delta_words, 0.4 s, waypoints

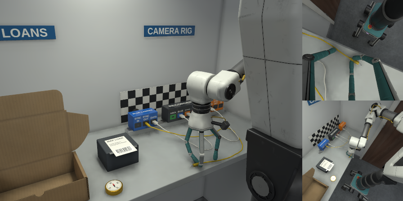R 174 470 677, 5 100 2, -92 6 -40, 44, tips 0 -69 199, 8 1 198, -8 0 198. Base. Camera 481, 0 33 94, 100 -1 0

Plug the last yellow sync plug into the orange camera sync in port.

R right 1 up 8 away 2 tipaway 0 open 8i476504494m522506496 B500500500
